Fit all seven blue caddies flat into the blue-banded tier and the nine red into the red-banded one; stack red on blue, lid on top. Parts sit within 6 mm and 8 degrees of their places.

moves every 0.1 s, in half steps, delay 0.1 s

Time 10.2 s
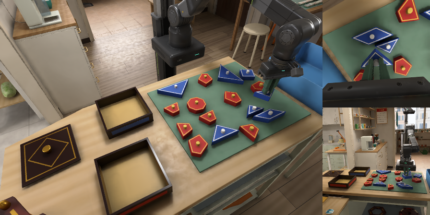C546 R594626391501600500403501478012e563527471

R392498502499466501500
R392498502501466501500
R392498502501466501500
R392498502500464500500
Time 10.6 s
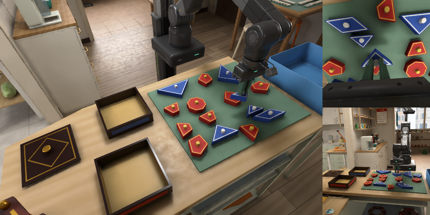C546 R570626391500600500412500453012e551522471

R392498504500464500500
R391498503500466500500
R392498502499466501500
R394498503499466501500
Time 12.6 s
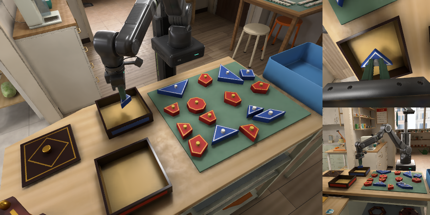C546 R450626392500600501525501403012e493530463

R411512503499472501500
R431516503500476500500
R456512504500484500500
R477506503499492501500
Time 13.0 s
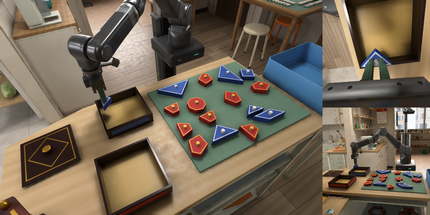C546 R432629392501600501544500410012e484537461

R491500503
hold
hold
hold
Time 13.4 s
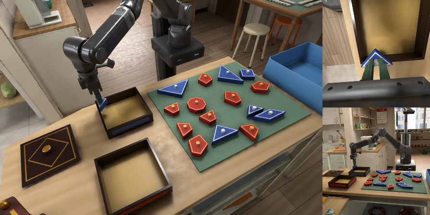C546 R430630392500600500546500411012e483538460

hold
R503498503
R506498503
hold
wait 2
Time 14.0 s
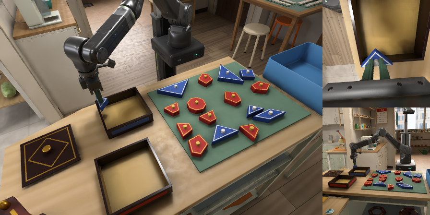C546 R431630392500600500546500411012e484538461

R499506501
R499516501
R500526503
R500530503
R500532503
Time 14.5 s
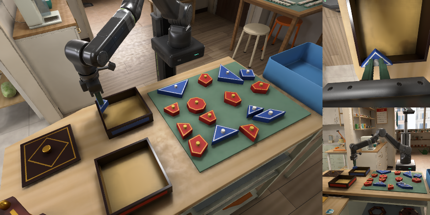C546 R430634392500600500546500411012e483540459

R500532503
R500528503
R499522501
R499516501
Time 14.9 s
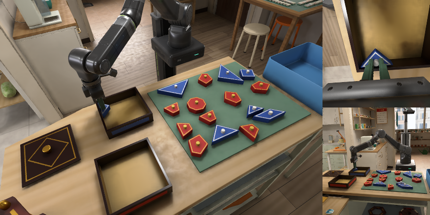C546 R430641392500600500546500411012e482543457

R500510503
hold
hold
R501498501500500500514
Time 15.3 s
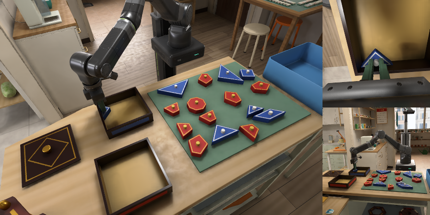C546 R430644392500600500545500411012e481544457

hold
hold
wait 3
R500496503
R500488503
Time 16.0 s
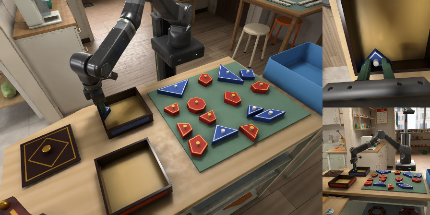C546 R430644392500600501546500411026e481544457

R500476503
R501458501
R503448503
R513456507500504500500
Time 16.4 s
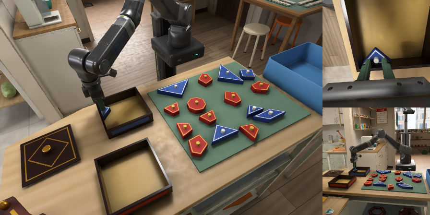C546 R430637392500600500546500411026e482540459

R527472513500508500500
R555488522500518500500
R579496532500528500500
R596498538500534500500
